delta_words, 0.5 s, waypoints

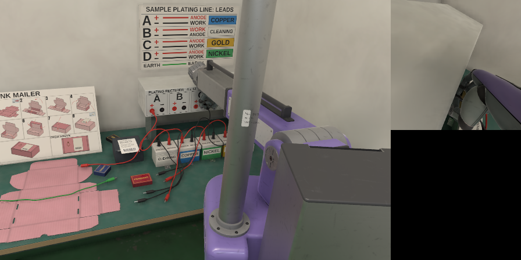R 87 639 1418, -23 96 13, 93 17 33, 0, tips 17 38 104, 19 57 103, 7 32 70, -8 29 64, -17 31 56. Base. Camera 819, 3 47 88, 100 -5 0

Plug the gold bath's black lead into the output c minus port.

R left 5 up 1 away 12 tipnear 1 cw 4 open 1t504520484i504483488m500500501r500500499l501500501 B500500500
